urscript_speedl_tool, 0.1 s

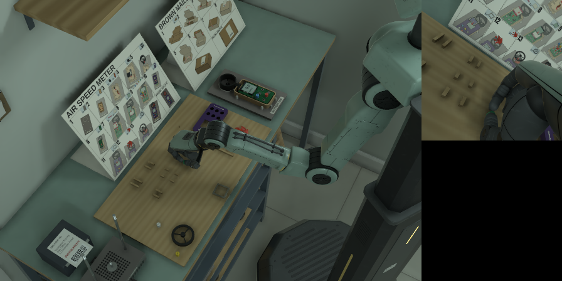R -108 1492 992, 0 100 0, -82 0 58, 0, tips 23 42 129, 25 67 131, 8 52 85, -13 48 76. Base. Camera 2288, -1 81 59, 100 1 0

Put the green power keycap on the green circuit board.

speedl(in_tool([0.000, 0.000, 0.000, 0.00, 0.00, 0.00]), a=5)
rq_move(254)
set_thumb([0.000, 0.000, 0.000])
set_index([0.000, 0.000, 0.000])
set_middle([0.000, 0.000, 0.000])
set_ring([0.000, 0.000, 0.000])
set_base([0.000, 0.000, 0.00])
